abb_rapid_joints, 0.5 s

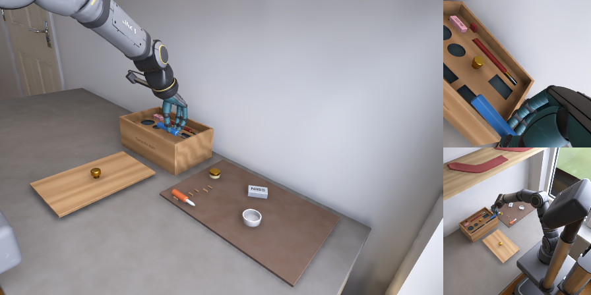R joints 23 40 33 90 -40 31 28, 590 30 155, -14 0 -99, 99 2 -14, 10, tips 12 28 105, 17 50 105, 3 50 105. Torso joints 573. Base. Camera 126 -512 472, 70 55 -46, 65 -76 9
MoveAbsJ [22.7,40.0,33.1,89.8,-39.9,30.6,27.7], vmax, fine, tool0;
g_MoveTo 10.0;
Set_thumb [12.3,27.5,104.6];
Set_index [17.3,50.4,105.1];
Set_middle [3.0,50.0,105.4];
Set_torso [573.2];
Set_base [0.0,0.0,0.0];

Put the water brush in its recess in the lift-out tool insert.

MoveAbsJ [0.9,56.7,32.2,60.2,-39.1,52.8,31.5], vmax, fine, tool0;
g_MoveTo 0.0;
Set_thumb [13.3,40.2,100.7];
Set_index [17.0,43.7,102.8];
Set_middle [3.4,44.7,103.2];
Set_base [0.0,0.1,0.0];
